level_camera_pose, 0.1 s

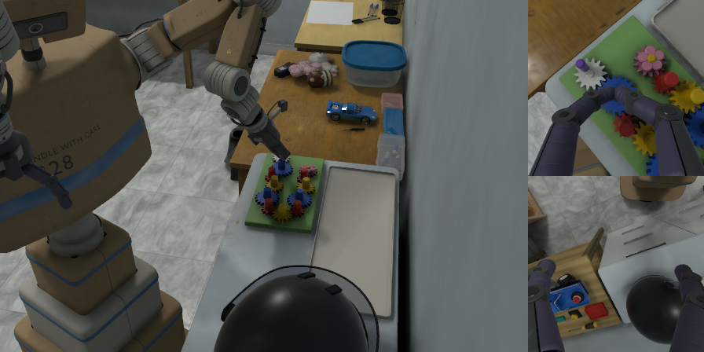R -326 499 546, 0 100 0, 56 0 83, 126, tips 0 -74 146, 0 74 147. L 40 790 1137, 40 85 34, 64 1 -77, 0, tips 0 6 145, 0 -7 147. Base. Camera 856, 0 60 80, 100 0 0
R418625387500600500556500583126t500500500i500500500 L510698534540585534564501423000t500500500i500500500 B500500500

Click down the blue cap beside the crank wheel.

R418625386 L510700534t500497499i500505498
